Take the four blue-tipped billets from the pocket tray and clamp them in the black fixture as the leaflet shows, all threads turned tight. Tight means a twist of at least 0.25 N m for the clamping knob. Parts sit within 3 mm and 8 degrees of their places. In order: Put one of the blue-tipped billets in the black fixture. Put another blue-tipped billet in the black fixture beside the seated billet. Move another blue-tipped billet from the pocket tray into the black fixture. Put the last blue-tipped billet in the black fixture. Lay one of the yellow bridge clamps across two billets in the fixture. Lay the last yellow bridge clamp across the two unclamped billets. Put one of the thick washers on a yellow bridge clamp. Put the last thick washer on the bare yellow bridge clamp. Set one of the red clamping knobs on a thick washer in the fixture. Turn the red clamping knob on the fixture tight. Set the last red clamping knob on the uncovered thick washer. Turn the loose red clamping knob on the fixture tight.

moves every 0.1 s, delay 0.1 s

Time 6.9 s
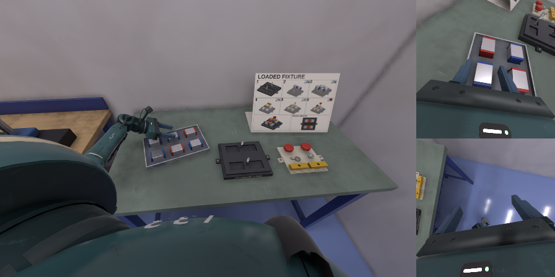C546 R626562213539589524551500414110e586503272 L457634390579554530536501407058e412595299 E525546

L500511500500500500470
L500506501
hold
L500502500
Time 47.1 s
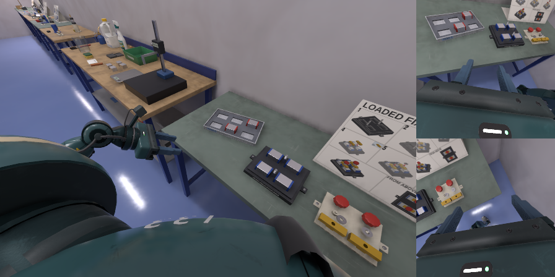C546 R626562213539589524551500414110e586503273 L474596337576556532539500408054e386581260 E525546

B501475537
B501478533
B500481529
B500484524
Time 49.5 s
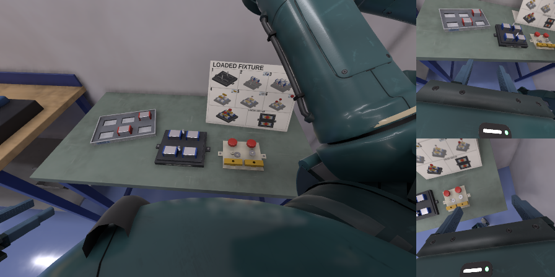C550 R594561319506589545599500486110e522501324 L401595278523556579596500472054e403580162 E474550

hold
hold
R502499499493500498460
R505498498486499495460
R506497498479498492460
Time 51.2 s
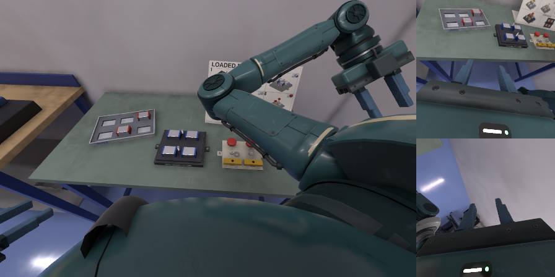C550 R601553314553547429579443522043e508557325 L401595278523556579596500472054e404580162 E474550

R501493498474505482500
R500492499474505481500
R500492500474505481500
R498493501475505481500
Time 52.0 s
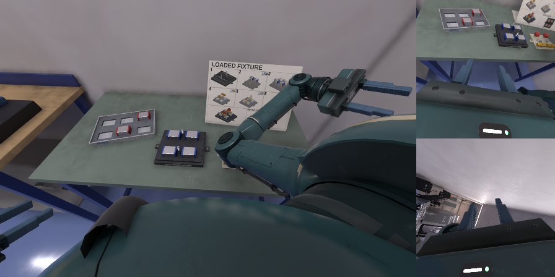C550 R599547315542458420548435559043e520590311 L401595278523556579596500472054e404580162 E474550

R493494505477504477500
R492495506478504477500
R490495507478503476500
R489496507479502476500
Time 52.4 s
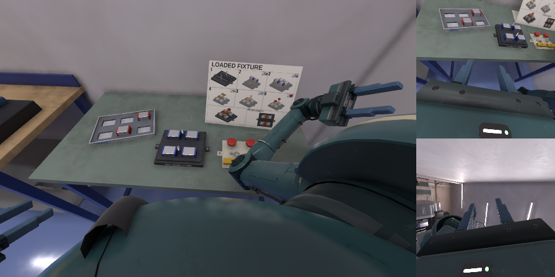C550 R595545318518424438531444577043e532603301 L401595278523556579596500472054e404580162 E474550

R487498508479502475500
R486499509479502475500
R485500509480502474500
R483502509481501474500
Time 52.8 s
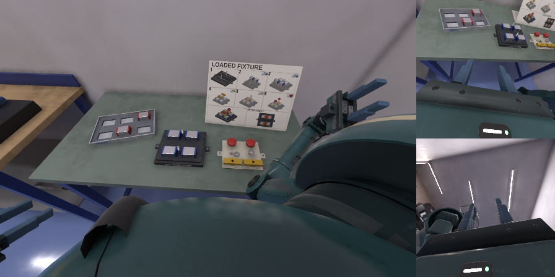C550 R589545322485408463516461591043e545611289 L401595278523556579596500472054e404580162 E474550

R481504509481501474500
R480506509481501474500
R479508510481500473500
R478510510482500473500
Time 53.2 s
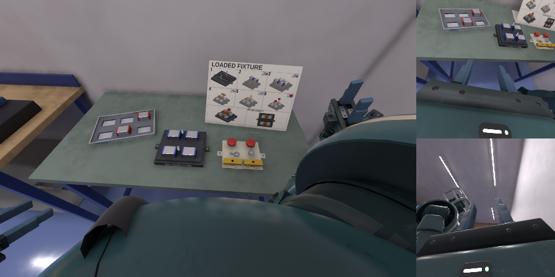C550 R581548326451414488506483598043e558614278 L401595278523556579596500472054e404580162 E474550

R477512510483500472500
R476515509483500472500
R475518509484500472500
R474521508485500471500
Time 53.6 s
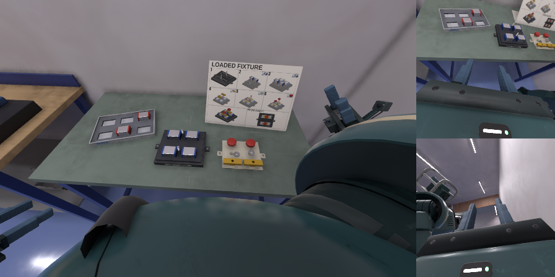C550 R571554329421440506504506600043e571612269 L401595278523556579596500472054e404580162 E474550

R473524508486499470500
R472528507487499470500
R472531506489500470500
R471535504491500469500
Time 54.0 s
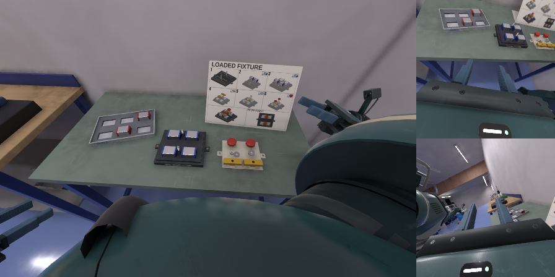C550 R559566332403480513509521597043e582608263 L401595278523556579596500472054e404580162 E474550

R471538504493499468500
R470542503496498467500
R469545503500496467500
R468549502505494469500
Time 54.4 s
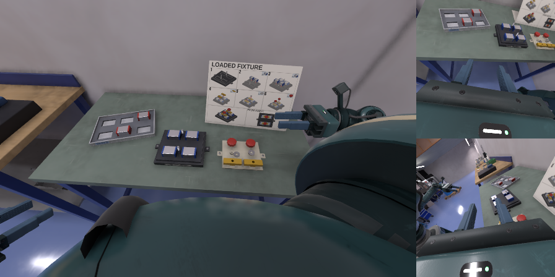C550 R547584333404527510516521597043e590604262 L401595278523556579596500472054e404580162 E474550

R468553502509493471500
R468556502510493476500
R470557502509493482500
R474557502506495490500
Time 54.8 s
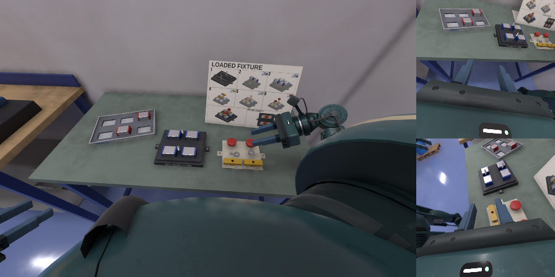C550 R534606333418557505509504600043e591604262 L401595278523556579596500472054e404580162 E474550

R479555502503498495500
R485546501e484509491
R490534501
R493521501
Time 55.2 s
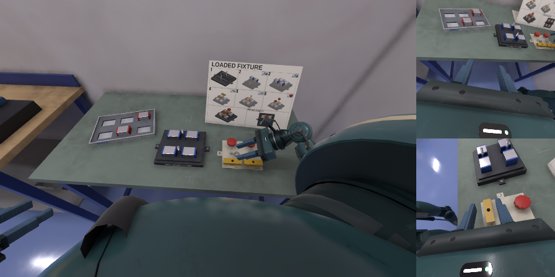C550 R528625333420560505507501600043e585607258 L401595278523556579596500472054e404580162 E474550

R496512501
R498505500
R499502500
hold
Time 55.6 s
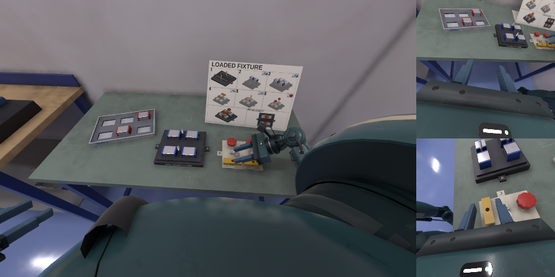C550 R526629334420560505507500600043e584607258 L401595278523556579596500472054e403580162 E474550

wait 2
R497506500501499500500
R493512500501497500500
R492519499
R494521499500498500500
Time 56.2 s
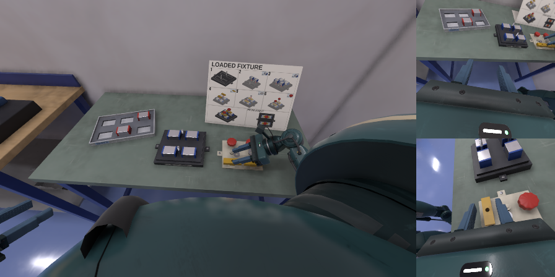C550 R525632334420560504504500600043e583608258 L401595278523556579596500472054e403580162 E474550

R497518499
R499513500500500500470
R500508500
R500504500
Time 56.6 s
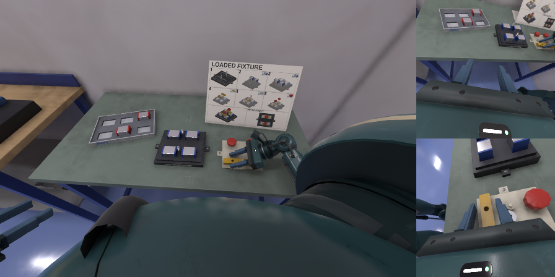C550 R524639333420560503503500600037e582609258 L401595278523556579596500472054e403580162 E474550

hold
R500501500
hold
hold
R498491501e498501502
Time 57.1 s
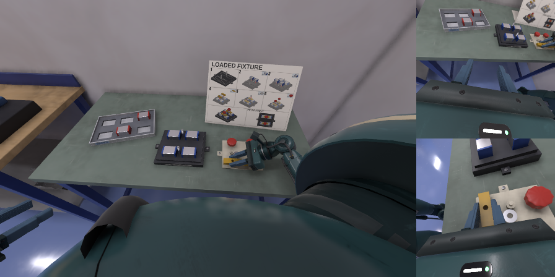C550 R524639333420560503504500600025e582609258 L401595278523556579596500472054e404580162 E474550

R493481504e497501506
R481476512e493503517
R469478519e487505527
R461481524e481506533
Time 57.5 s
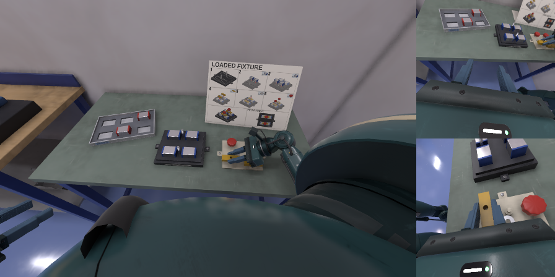C550 R518633337420560503504500600025e579610264 L401595278523556579596500472054e403580162 E474550

R458484526500501501500e477505534
R457486526e474504535
R456486526e472502535
R456486527500501500500e470499535
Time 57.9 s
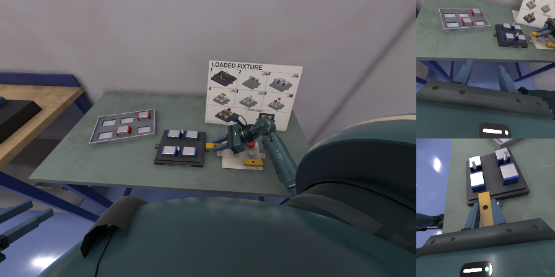C550 R501626347420560504504500600025e569611279 L401595278523556579596500472054e403580162 E474550

R457486527e469496533
R457486526e468494532
R458487525e468492530
R461488523499501500500e470491527
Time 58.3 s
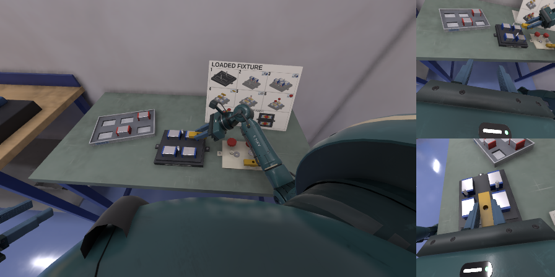C550 R483621358420560504505500600025e555609293 L401595278523556579596500472054e403580162 E474550

R466490521e473490523
R475493516
R483496510
R493500504
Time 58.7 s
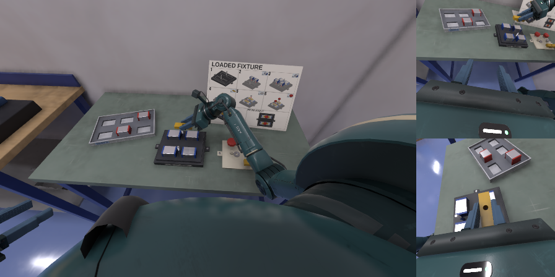C550 R471618366421561505506500600025e547605301 L401595278523556579596500472054e404580162 E474550

R498502501
hold
hold
hold
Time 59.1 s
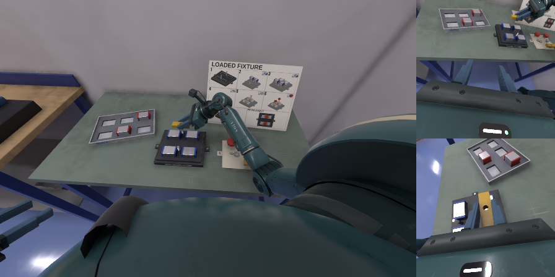C550 R469619367421561505507500600025e546605301 L401595278523556579596500472054e404580162 E474550

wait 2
R500501500
R500503500501499500500
R501505499501499499500
R502506500501499498500
R501506500500499498500
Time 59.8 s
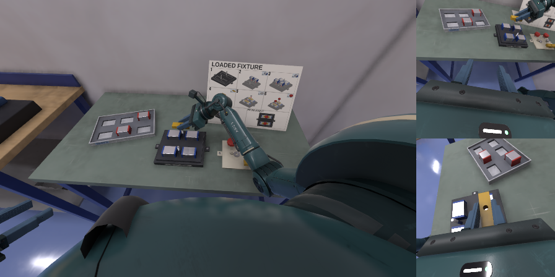C550 R470620367421561505506499600025e547605301 L401595278523556579596500472054e404580162 E474550

R500505500500499499500
R500505500
R501506500
R501506500
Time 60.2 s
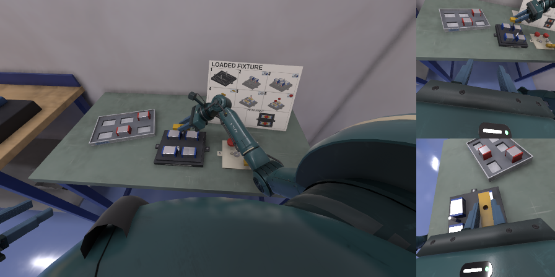C550 R470623367422562504504499600025e547605301 L401595278523556579596500472054e404580162 E474550

R501505500
R501505500
R501506500
R501506500
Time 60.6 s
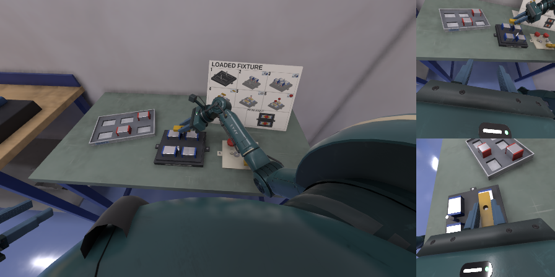C550 R470625367422562504504499600025e547606300 L401595278523556579596500472054e404580162 E474550

R501505500
R501505500
R501506500
R501506500
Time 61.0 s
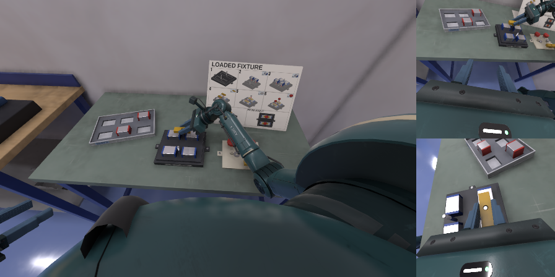C550 R470628367422562504504499600025e547606300 L401595278523556579596500472054e404580162 E474550

R501505500
R501505500
R501505500
R501504500
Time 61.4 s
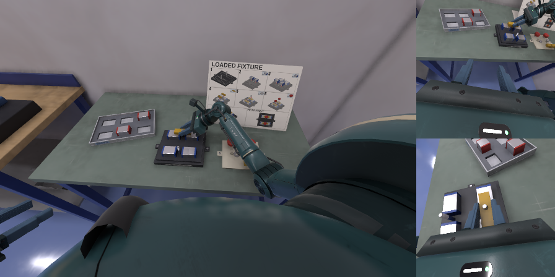C550 R470630367422562504504499600025e547606299 L401595278523556579596500472054e404580162 E474550

R501502500
hold
hold
R500500500500500500500
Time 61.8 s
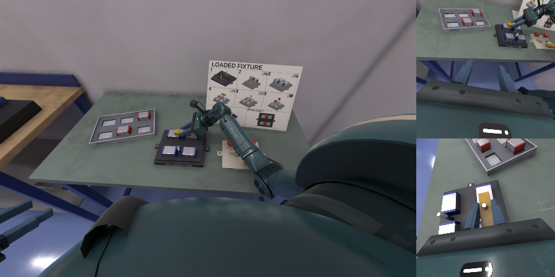C550 R470631367421562504504499600025e547606299 L401595278523556579596500472054e404580162 E474550

hold
hold
hold
R500500500500500499514
hold
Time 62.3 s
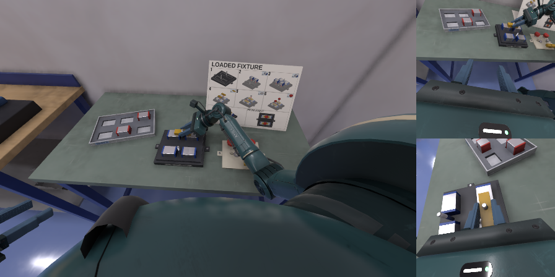C550 R470631367421561504504499600025e547606299 L401595278523556579596500472054e404580162 E474550

hold
hold
hold
hold
R503489499
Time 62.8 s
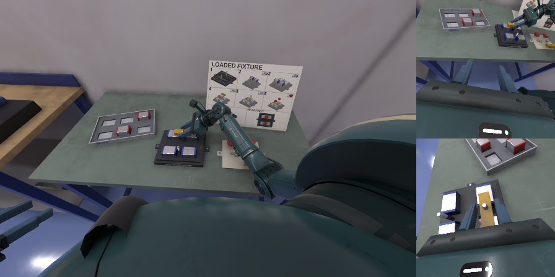C550 R470631367422562504504499600039e547606299 L401595278523556579596500472054e404580162 E474550

R508478496
R523477490
R538485483500501501504
R548495479e534509474
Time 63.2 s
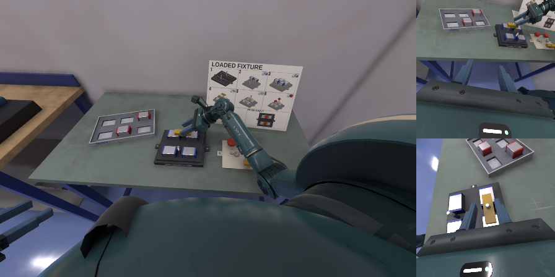C550 R476623364422562504505499600039e555607296 L401595278523556579596500472054e404580162 E474550

R551501477e535508471
R551505477500500500500e535505470
R552507477e536503469
R552507476500500500500e535500467
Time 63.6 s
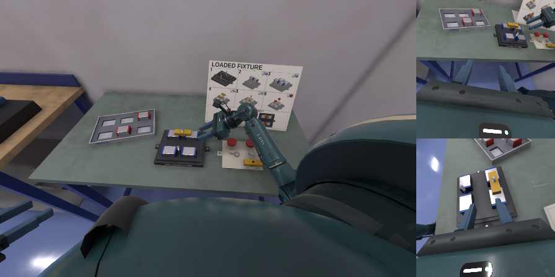C550 R497623355421561505506499600043e570610284 L401595278523556579596500472054e404580162 E474550

R552507476e533497467
R552506477500500500500e530495466
R553507477e528493466
R553507476500501500500e525492466
